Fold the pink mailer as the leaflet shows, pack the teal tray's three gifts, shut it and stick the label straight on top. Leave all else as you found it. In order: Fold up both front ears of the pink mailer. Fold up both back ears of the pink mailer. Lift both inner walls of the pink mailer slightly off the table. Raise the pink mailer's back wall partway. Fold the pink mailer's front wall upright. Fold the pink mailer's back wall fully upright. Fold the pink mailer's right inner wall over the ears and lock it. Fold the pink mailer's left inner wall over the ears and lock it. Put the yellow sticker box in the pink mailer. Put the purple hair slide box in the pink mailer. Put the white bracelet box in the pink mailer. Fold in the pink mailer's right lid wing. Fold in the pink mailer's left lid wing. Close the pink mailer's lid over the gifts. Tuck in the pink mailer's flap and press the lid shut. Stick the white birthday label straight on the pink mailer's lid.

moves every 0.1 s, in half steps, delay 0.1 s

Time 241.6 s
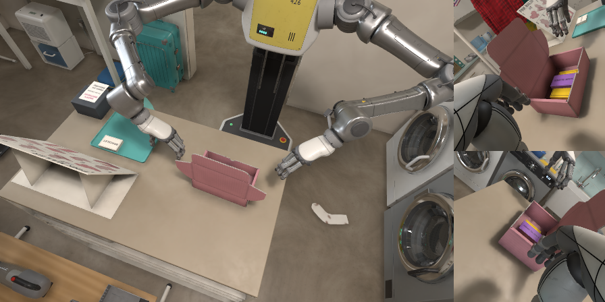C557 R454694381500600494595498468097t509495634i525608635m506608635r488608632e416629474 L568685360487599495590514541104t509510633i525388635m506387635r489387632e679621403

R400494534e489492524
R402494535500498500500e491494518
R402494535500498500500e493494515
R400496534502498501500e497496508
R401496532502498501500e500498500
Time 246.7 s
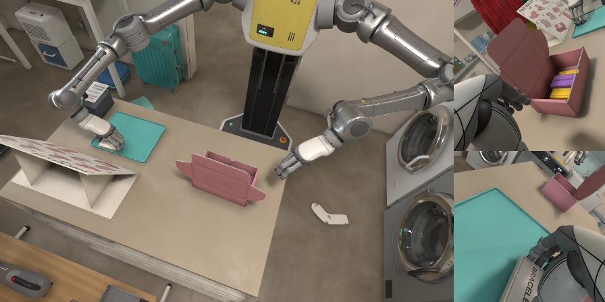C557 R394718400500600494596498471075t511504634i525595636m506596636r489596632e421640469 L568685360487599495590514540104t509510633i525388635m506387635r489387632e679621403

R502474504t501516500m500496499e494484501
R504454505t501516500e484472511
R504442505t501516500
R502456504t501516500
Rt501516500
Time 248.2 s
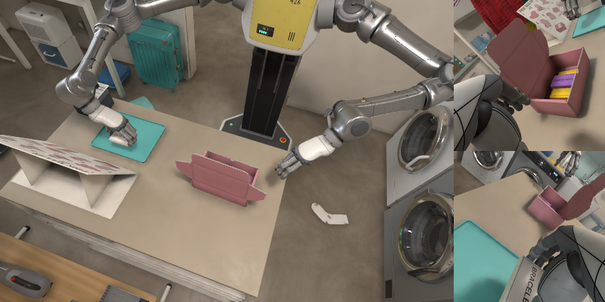C557 R416700395499600495595499470074t511505634i525595636m507596635r489596632e413629483 L568685360487599495590514541104t509510633i525388635m506387635r489387632e679621402

R598486477498502499500t501516500
R599484478498502499500t501516500
R598486480t501516500
R597486479499502497500t501516500
R597486479t501516500r501498500e510498469
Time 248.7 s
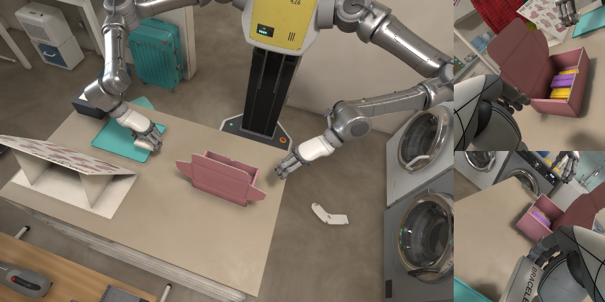C557 R439697389500600494595498468074t511505634i525595636m507596635r489596632e413628482 L568685360487599495590514540104t509510633i525388635m506387635r489387632e679621402

R597486479500502500500t500516500i499491500e513500465
R598486477500502500500t500516500e516502460
R597492474498502499500t501516500r500498500
R595494470498502499500t501516500
R593498469t501516500
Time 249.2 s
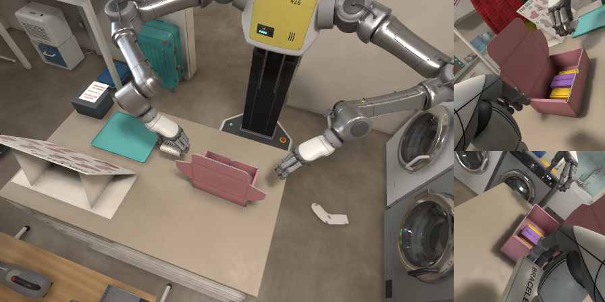C557 R467694382500600495594498466074t511505634i525595636m507596635r489596631e418629471 L568685360487599495590514541104t509510633i525388635m506387635r489387632e679621402

R594498468t501516500
R594500468t501516500
R593500467t501516500e540512440
R593500467t501516500e544508438
R593500467498502499500t501516500
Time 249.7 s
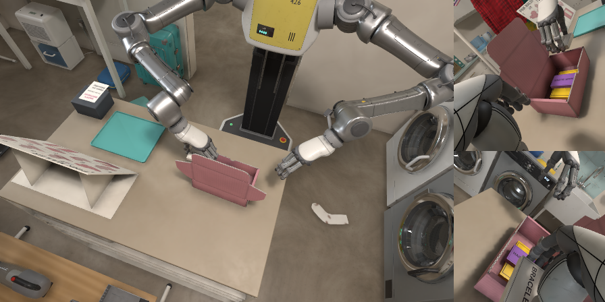C557 R492695372500600495594498466074t511505634i525595636m507596635r489596631e427633456 L568685360487599495590514541104t509510633i525388635m506387635r489387632e679621402

R591506468t501516500
R583518470t501516500
R555548473t501516500
R525572480t501516500
R504566490t501516500
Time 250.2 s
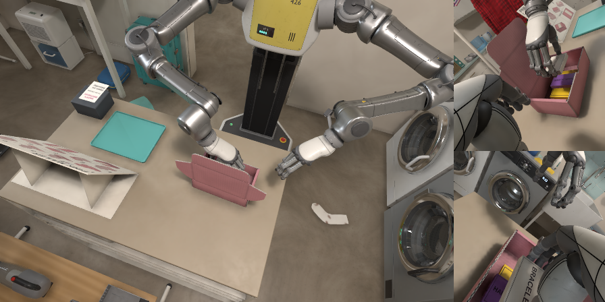C557 R512702364500600495594498465074t511505634i525595636m507596635r489596631e440640445 L568685360487599495590514541104t509510633i525388635m506387635r489387632e679621403

R497542501t501516500
R498522503t501516500
R498514503t500512500i500493500m500497500
Rt500504500i500498500m500499500r500499500
Rt500499500i500501500m500501500r500501500
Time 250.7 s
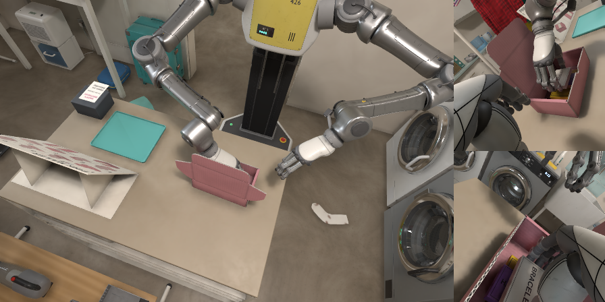C557 R512711363501600495594498465075t511504634i525595636m507596635r489596631e441645445 L568685360487599495590514540104t509510633i525388635m506387635r489387632e679621403

hold
Ri500501500m500501500r500501500
Rt500499500i500501500m500501500r500502500
R501498503t500498500i500503500m500503500r500503500
Rt499494500i500507500m500507500r500507500
Rt499495500
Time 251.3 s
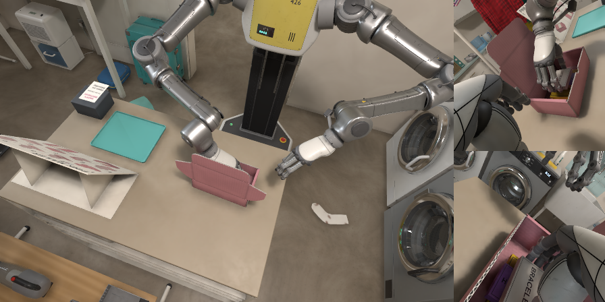C557 R512711362501600495594498465081t510501634i525599636m507599635r489600632e442645445 L568685360487599495590514541104t509510633i525388635m506387635r489387632e679621403

Rt500498500
R498496503
R498486503i500501500
R498478503
R501482503
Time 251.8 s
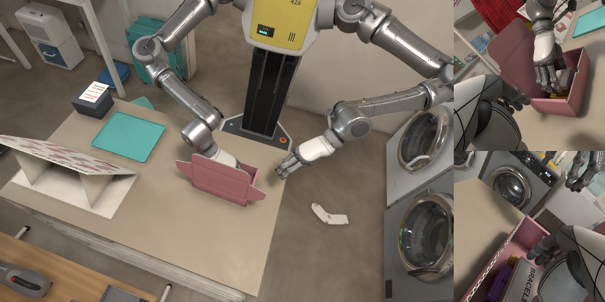C557 R512710363501600494594498465090t510498634i525604636m507604635r489605631e441644445 L568685360487599495590514541104t509510633i525388635m506387635r489387632e679621403

hold
hold
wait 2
R498498503
R495498504
hold
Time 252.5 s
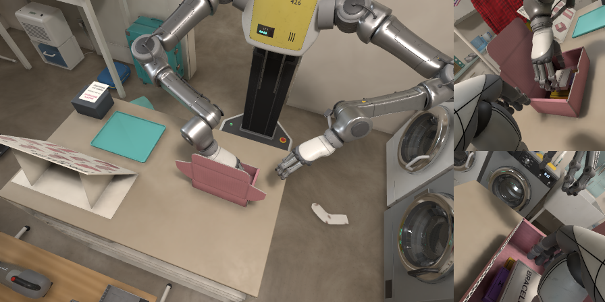C557 R512708363501600494594498465090t510498634i525605636m507604635r489605631e441643445 L568685360487599495590514541104t509510633i525388635m506387635r489387632e679621403

hold
hold
R487462520501504498500t501504500i500497500m500496500r500497500e478476512 L481500511500496500500
R472426539503508495500t501507500i500494500m500493500r500494500e452456531 L461502520499492502500
R453428548505518489500t502510500i500491500m500490500r500491500 L451502525497490501500
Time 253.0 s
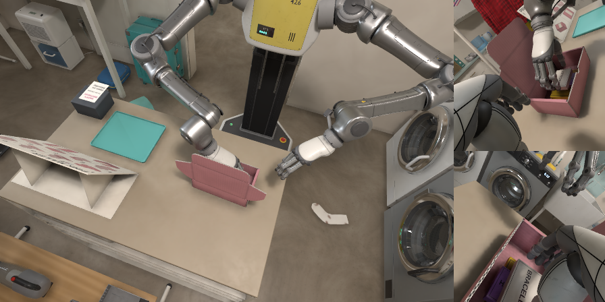C557 R510704365501600495593497463086t510500634i525603636m507602635r489603631e435638448 L566685361487599495590514542104t509510633i525388635m506387635r489387632e677625401

R444456547509526482500t502510500i500490500m500489500r500490500 L451502525497490501500
R441478536511528479500t502511500i500490500m500489500r500489500 L453504525499490502500
R447492528511530479500t502511500i500489500m500489500r500489500 L453504522499490502500
R450496518511530479500t501504500i500495500m500495500r499495500 L454504523499490502500
R453496515510530478500t500503500i500496500m500496500r499495500 L454504523500492500500
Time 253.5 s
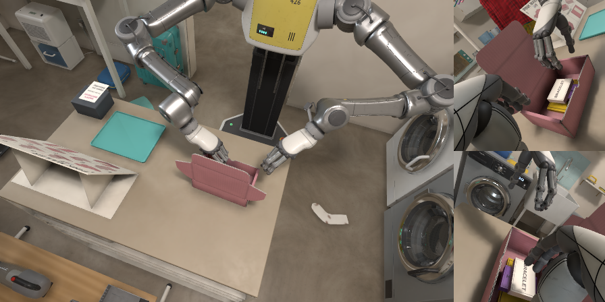C557 R497695374517599501580487442053t513516634i525587636m507585635r489587631e423638464 L553686366486599492585516550104t509510633i525388635m506387635r489387632e668638398

R453496515510530478500t500499500m500499500 L454504523498492499500
R454496516511530479500t500505500i500496500m500498500r500498500 L454504523497490501500
R455496514511530479500t500501500i500498500 L456504524499490502500
R456496512508530479500t500503500i500497500 L456504524499490502500
R457496511508530479500t500499500i500500499 L454504523499492502500
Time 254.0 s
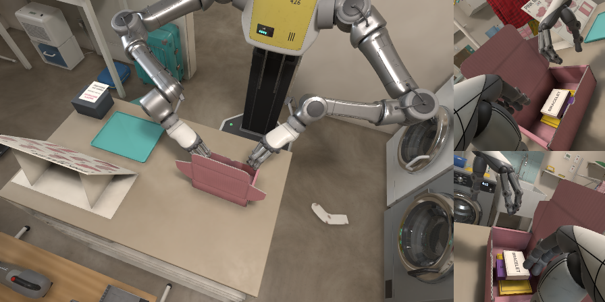C557 R486694377535594502560480423048t513519634i525583636m507583635r488584632e418639474 L542688371487599491581516557104t509510633i525388635m506387635r489387632e659646395

R457496511511530479500e487498535 L454504523499492502500e444528488
R459496509511530479500i500501500e488494530 L454502523497490501500
R460496507508528479500 L454502523497490501500
R461498509508528479500 L457504522499490502500
R460496507508530479500t500501500 L457504522499492502500
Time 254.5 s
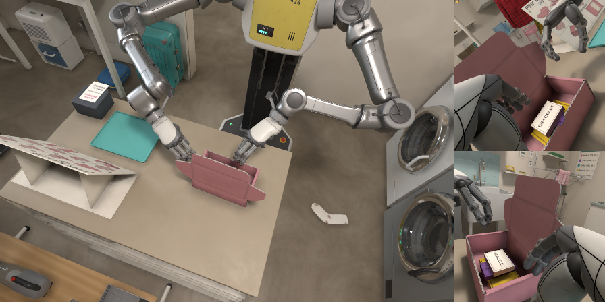C557 R476693379553585498532478408048t513518634i525583635m507583635r488584632e414638485 L530689377487598488575518563104t509510633i525388635m506387635r489387632e644654393

R462496507511530479500 L456504524499492502500
R463496505511530479500 L456504524499490502500
R465498503508530479500 L457504522499490502500
R465498503508530479500 L457504522497490501500e439516499
R465496503510530480500 L457504522497490501500
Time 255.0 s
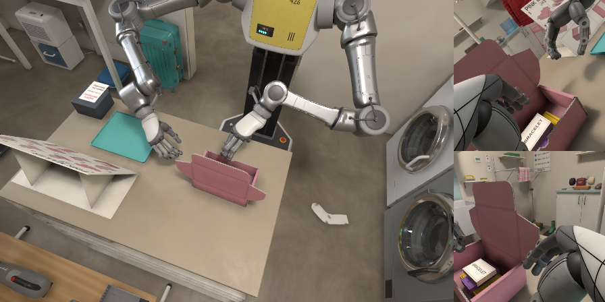C557 R465692380568572488499484401048t513519634i525583635m507583635r488584632e411637495 L517691383487598487569519570104t509510633i525388635m506387635r489387632e626663393

R465496499510530480500 L454502523499492502500
R465496492508530479500 L457504522499492502500
R466498478508530479500 L457504522500490500500
R470500450508524484500e512526470 L458506521499490502500
R480504420508518488500 L458508521499490502500
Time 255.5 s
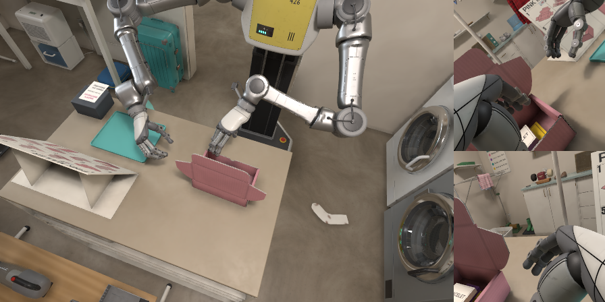C557 R455692376576560475471496404048t513519634i525583635m507583635r488584632e411636495 L505692388488598485562520576104t509510633i525388635m506387635r489387632e610667395

R500508403504512493500 L461516520499492502500e449510513
R522508398 L468524517499494502500
R549506405 L481534511499496502500
R563504419 L496540507
R547500452 L502526504
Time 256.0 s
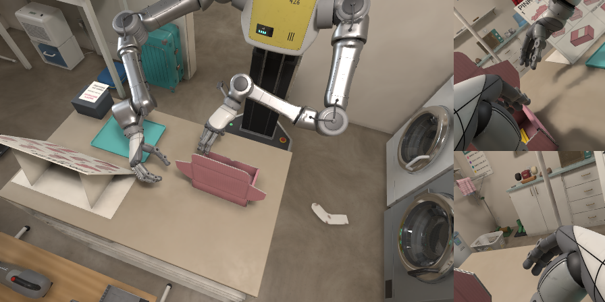C557 R457694354577557471465500406048t513519634i525583635m507583635r488584632e418643478 L496698392488598483557521579104t509510633i525388635m506387635r489387632e602671398

L503508502500500500500
hold
R502498504
hold
R507498500500500500500
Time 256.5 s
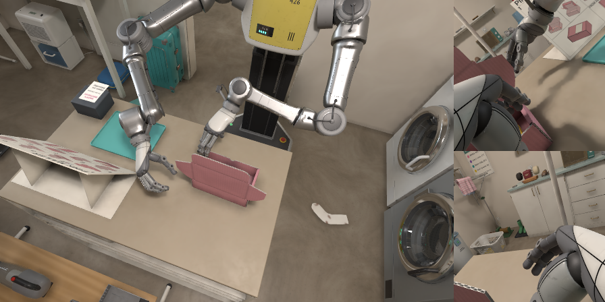C557 R462694347576558471465500407048t513519634i525583635m507583635r488584632e422646472 L496701392488598483557521579104t509510633i525388635m506387635r489387632e602672400

L506498499
L506498499
R502496504
L502498501
hold
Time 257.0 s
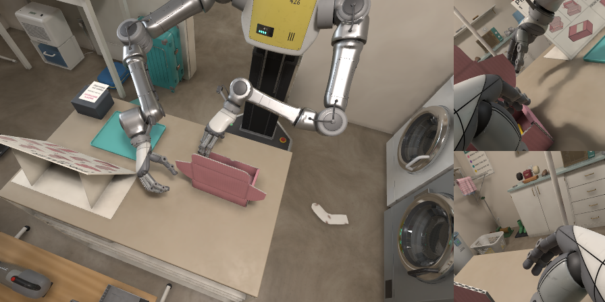C557 R463694347576557471465500406048t513519634i525583635m507583635r488584632e422646472 L497701392488598483557521579104t509510633i525388635m506387635r489387632e603672400

hold
L502510501
R507498500 L501522503
R524496496 L502526504
R541496495 L503522502e502504504
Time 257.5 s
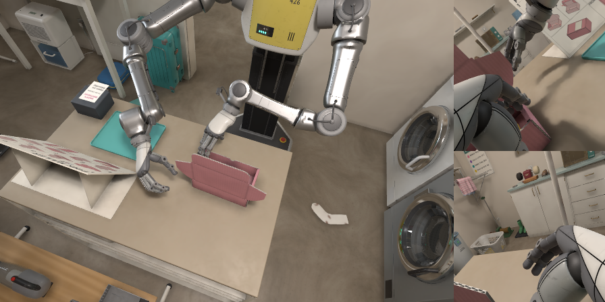C557 R463694347576558471465500406048t513519634i525583635m507583635r488584632e422646472 L496704392488598483557521579104t509510633i525388635m506387635r489387632e603673400

R538500508 L504520500e502502501
R526504522 L503522499e501504503
R522506533t500499500 L501522498504498498500m500502502e501504503
R525502535 Lm500503503
R534498532 Lm501504503
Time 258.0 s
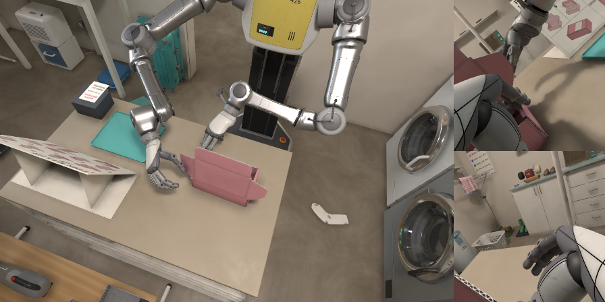C557 R472694352576558471464500407046t514521634i525583635m507583635r488584632e424654477 L496706392486597480556525579104t509511633i525388635m506385634r489387632e603674401

R542492524t499497501 Lm501505503
R548486514t499495501 Lm501505503
R550480503t499494501
R548476492t499494500 Lm501505503
R541478484t500501500i500498500m500498500r500498500 Lm501506503
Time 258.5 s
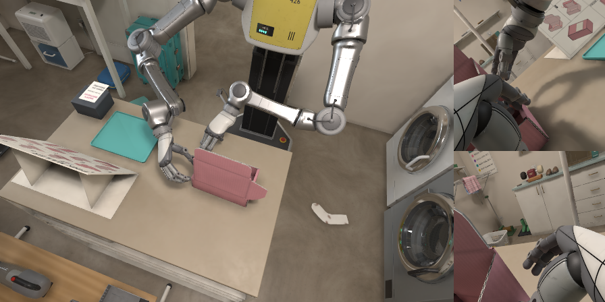C557 R482691355576558471464500407049t513518634i525583635m507583635r488584632e427661479 L496706392486597479556525579104t509511633i525388635m506385634r489387632e603674401

R536480485t501505500i500495500m500495500r500495500
R531484492t501507500i500493500m500494500r500493500 Lm501507504
R525492495t500500499i500492500m500492500r500491500 L504518498
R519498493t500498500r500494500 Lm501507503
R513502494i500493500m500493500r500493500
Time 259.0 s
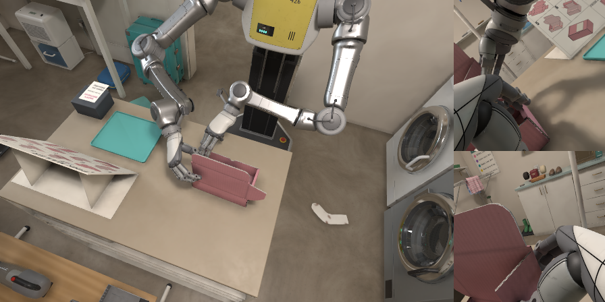C557 R489688353576558471465500406038t513519634i525574636m507574635r488574632e430664475 L496706392485597479556526579104t509511633i525388635m507385636r489387632e603674401

R510502495m500495500r500494500 Lm501508502
R509504496i500494500m500495500r500494500
Ri500494500m500495500r500494500 Lm501508503
Ri500494500m500495500r500494500
Ri500494500m500495500r500494500 Lm500509503
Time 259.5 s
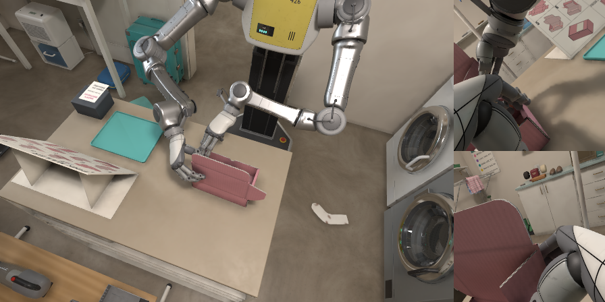C557 R491688352576558471465500406032t513517634i525565636m507566636r488565632e431665475 L496706392485597479556526579104t509511633i525388635m507386635r489387632e603674401

Ri500500499m500495500r500499500
Rt501512498i499496498m500498499r500498499 Lm500509502
Rt503527495i498489496m500496498r500496498
Rt504539489i497481493m499492495r500494498 Lm500510502
Rt503534488i497480491m499489494r500493497
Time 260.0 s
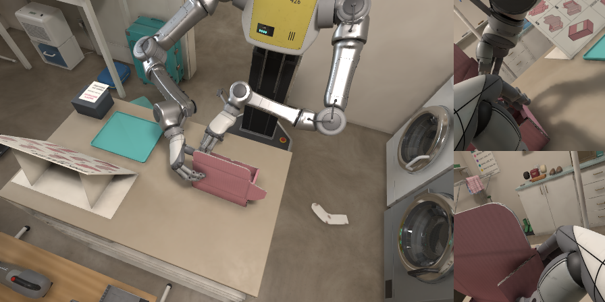C557 R491688352576558471465500406005t517537631i524557633m506560634r488560631e432665474 L496706392485597479556526579104t509511633i525388635m507386635r489387632e603674401

Rt500523491i496478490m499489496r500496499
Rt499519493i496480491
Rt499521492i495479491
Rt499521492i496483492r500497499 Lm500510503
Rt498515495i496487494m500495498r500498499 Lm500511503
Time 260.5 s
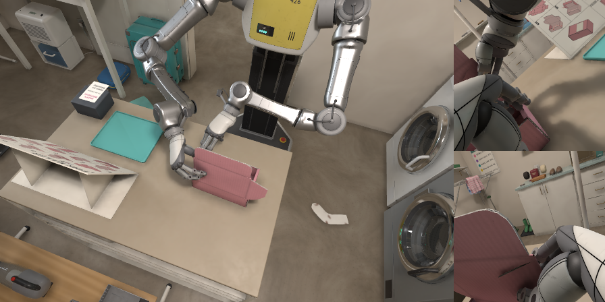C557 R491688352576557471465500407003t516536632i524554634m506556634r488558630e432665475 L496706392485597479556526579104t509511633i525388635m507386635r489387632e603674401

Rt498511497i498491496m500496499r500499500
R498496499t499503499i500497498m500499499
R497494498t500501500i502500500m500500499r500501500
R494494501t500500499i501500500
R492494505 Lm500512502
R488496507i500499499m500501500r500501500
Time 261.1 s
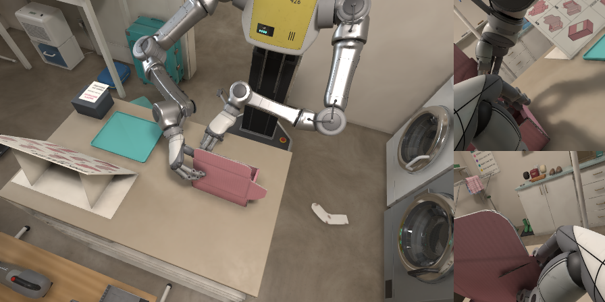C557 R490688352576558471465500407007t516534633i526556635m506558634r488559630e431664475 L496706392485597479556526579104t509511633i525388635m507386635r489387632e603674401

R485496509t500499500i500501499m500502500r500503500e482480505
R474498514t499496500i500507499m500508500r500508500e476474511
R461498516t500498501i500507500m500508500r500506500e475472517 Lm500512503
R449498513t499495501i499512500m500510501r500508501e473466516
R445496515500498500500m501505501e470460517 L507510500
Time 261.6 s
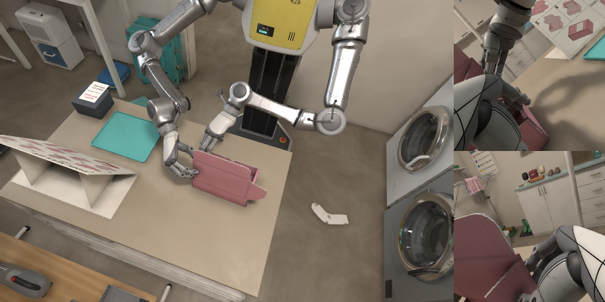C557 R484687355576558471464500407018t515529633i526563634m506565634r488566630e426660478 L496706392485597479556526579104t509511633i525388635m507387635r489387632e603674401

R449492536501496506500t499494501i499509501m501506501r500507501e464456534 L520476499m500513503
R460488560501496513500t499493500i500508501m501508500r500509500e462458549 L538442496t501495501i500502500m500509501r500502500
R485484576501494520500t498491500i500509501m500510500r500511500 L566432493507502497500t501492501i500505501m499502499r500505500
R513484580503490525500t498490500i500510500m500511500r500511500 L591446487504502500500t502489501i500508500m500500498r500508500
R533486575503488528500t498489500i500511500m500511500r500511500 L602466475507500504500t502490500i500509500m500504499r500510500e605482489
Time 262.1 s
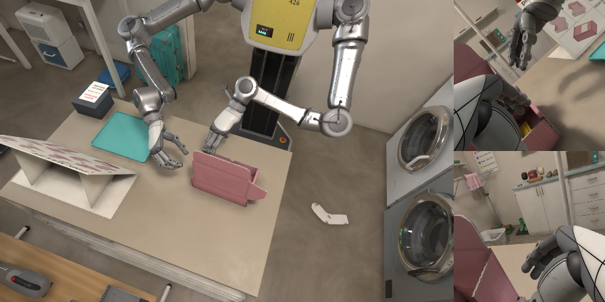C557 R472685368571565474468497405043t513519634i525579636m507579635r488580631e416649491 L506696391487598483557521579095t510504634i525392636m506395636r489391632e614670397

R541490569505488529500t498489500i500511500m500511500r501511500 L600480459511498509500t502490500i500510500m500508500r500511500e616480496
R546494562505488529500t498489500i500511500m500511500r501511500 L588490445517496518500t502490500i500510500m500510500r500511500e622482507
R549496557505486529500t498489500i500511500m500511500r500511500 L576498433520494525500t502489500i500510500m500511500r499510500e621484518
R558494547503486528500t498489500i500511500m500511500r500511500 L570500428523494527500t502489500i500511500m500511500r499510500
R566494535503486528500t498489500i500511500m500511500r500511500 L564500429523494527500t501492500i500510500m500510500r500510500
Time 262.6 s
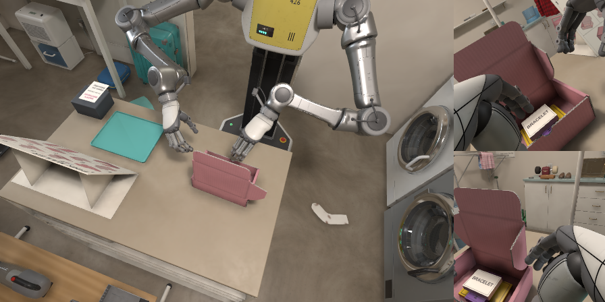C557 R482684385553583483479493402079t511502634i525597636m507596635r489597632e414646495 L528692378473596495552519583063t512488634i525408636m506408636r489407632e645666399

R576498522503488528500t498490499i500510500m500511500r500511500 L564502429522494528500t500492499i500505499m500503499r500506500
R581500511505488529500t499490497i500510499m500511500r500510500 L564504429522494528500t500502500i500501500m500501500r500501500
R584500502505488529500t499494497 L564504429524494530500t500501500i500501500m500502500r500502500
R585500497503488528500t500498499 L563502431524494530500t500492499i500506499m500504499e559470519
R586504491502492527500t500502501 L560502432522494528500t502478496i499513498m500507498e550464511
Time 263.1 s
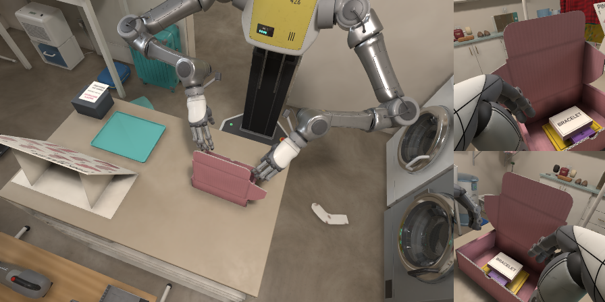C557 R501684389531594490492493401103t508486631i525612635m507612635r489612632e422650476 L543693360450585514544512589051t513483634i525416635m506416635r489415632e665659406

R588508485498496525500t500503502 L558502432522494528500t500498500i500501500m500501500e538460503
R588512478495500523500t500502501 L554504427522494528500t499508501i500495501m500498501e524452492
R585516474494502520500 L544504424520494527500m500497501e509440475
R581518473492504516500 L526502415518494524500e485436457
R575518472491506513500 L507500407516494520500e459456450
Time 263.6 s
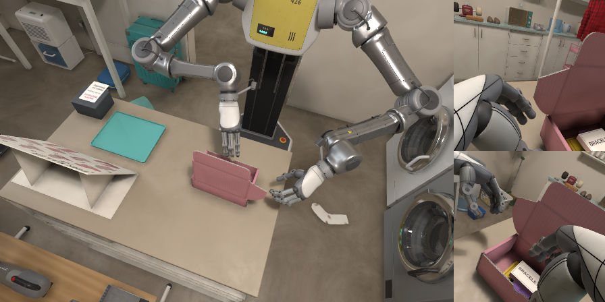C557 R523688383511599488495489401103t509490633i525612635m507613635r489613632e442657452 L556693340429566527538503592047t514480634i525417635m506417635r489416632e670645402

R572524473491506511500 L476496411511496512500e433494452
R573532475491506511500e584522450 L450496423506498506500e414520457
R563548479491506511500e576526466 L422500450e410520459
R550558485492506509500e564528482 L410502478
R528544494 L433500497
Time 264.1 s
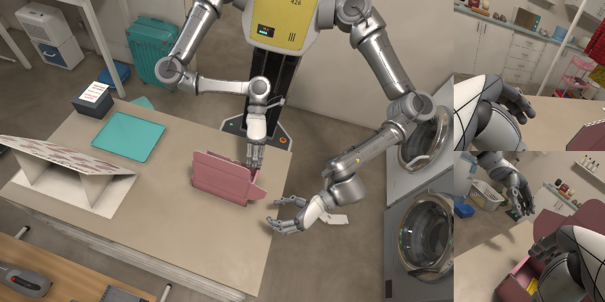C557 R541698375499598480491480402103t509490633i525612635m507613635r489613632e462664441 L545693321423557530536500593048t513481634i525417635m506417635r489416632e651646391

L471498505
hold
L498498506
hold
R499500502
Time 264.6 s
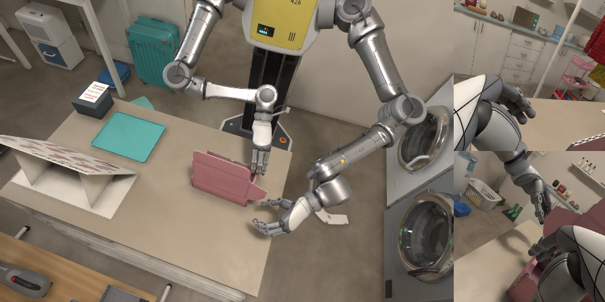C557 R543701375498598479490479403103t509490633i525612635m507613635r489613632e464665442 L539693320424557529536500593048t513481634i525417635m506417635r489416632e648646390

L497498505
R499500502 L493496507
L492496509
hold
hold
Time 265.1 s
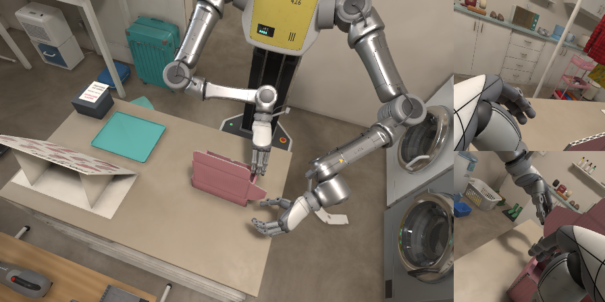C557 R543702375498598479490479403103t509490633i525612635m507613635r489613632e464665442 L538693321424557529536500593048t513481634i525417635m506417635r489416632e648646390

hold
R496510502
R492520502 L497498505
R493524503 L483498508
R496520502 L471498512502498501500
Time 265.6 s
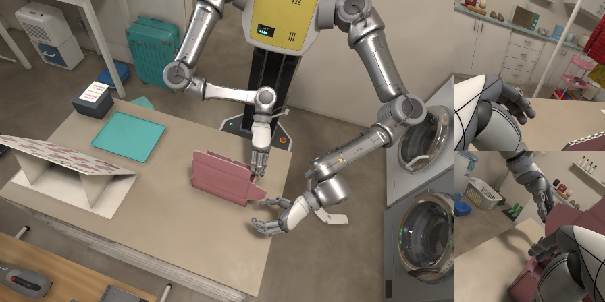C557 R542705375498598479490479403103t509490633i525612635m507613635r489613632e463667443 L537694321424557529536500593048t513481634i525417635m506417635r489416632e648646390

R499520502 L478502524
R499522502 L496508533
R498522499504500500500 L507506538
R498520499m500497502 L505504541500500500500
Rm500497503 L495500544t500503501
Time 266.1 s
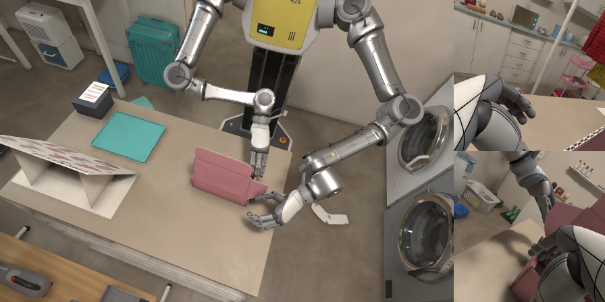C557 R542706375497597475490475404103t509490633i525612635m506615633r489613632e464668444 L535694328423557529535500594046t514479634i525417635m506417635r489416632e650651393

Rm500497503 L485496545
Rm501496503 L472490544t499506501
Rm501496503 L464482538t499508501
Rm501496504 L459478526
Rm501496504 L460478517t500499500i500501500m500502500r500503500
